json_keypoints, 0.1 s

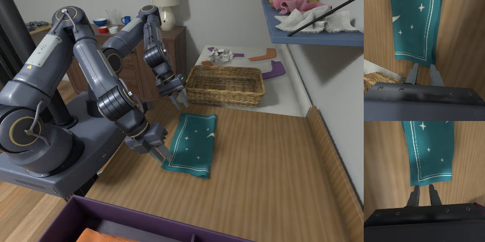R 387 -59 52, 45 9 -89, 89 3 45, 22. L 364 233 52, 45 -4 -89, -89 -4 -45, 28. Base. Camera 566 -424 515, -24 74 -62, 96 27 -4
{"right": {"points": [333.8, -70.6, 159.2, 368.5, -60.2, 42.9, 406.3, -58.8, 62.1]}, "left": {"points": [309.1, 237.8, 158.5, 342.3, 231.7, 40.9, 384.9, 233.5, 62.6]}, "base": [0.0, 0.0, 0.000]}

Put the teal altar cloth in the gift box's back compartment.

{"right": {"points": [341.8, -68.7, 173.6, 364.9, -59.0, 53.5, 411.4, -58.9, 73.0]}, "left": {"points": [319.1, 237.0, 172.9, 343.2, 231.2, 53.1, 387.4, 231.3, 71.5]}}
